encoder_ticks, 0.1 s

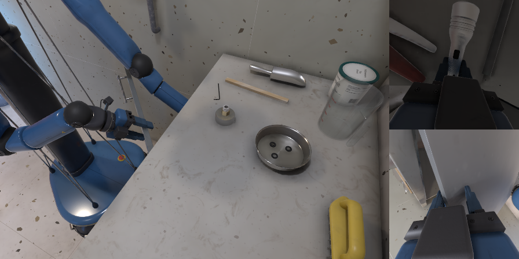R joints -25 -8 128 16 -73 71, 451 26 843, 53 55 -64, -45 -46 -77, 51. L joints 5 33 24 52 -35 -27, 669 170 566, 53 -41 -74, 12 -83 54, 28. Torso joints 558. Camera 841 -366 1460, -29 58 -76, 90 44 -1
1759,1958,3508,2231,1219,2861,51,2111,2423,2318,2643,1646,1737,28,558

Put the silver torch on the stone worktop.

1760,1948,3490,2233,1246,2856,48,2110,2438,2281,2669,1660,1706,0,566
